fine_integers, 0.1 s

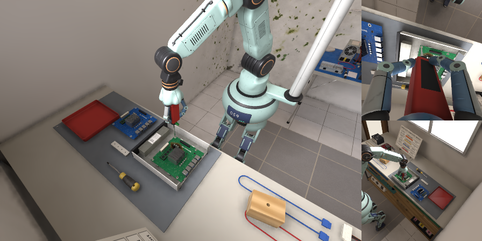R 446 -160 165, 1 3 -100, 26 97 3, 37, tips 0 -22 144, 24 12 145, -28 13 146. Base. Camera 850 212 703, -54 -44 -72, -61 79 -3
44583,-16041,16511,4097,31037,440,3740,0,-2223,14429,2401,1181,14506,-2803,1348,14594,0,0,0

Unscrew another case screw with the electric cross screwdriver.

44531,-14132,17911,4096,31037,439,2258,0,-660,13727,-37,0,13224,23,-90,13210,-5,6,0
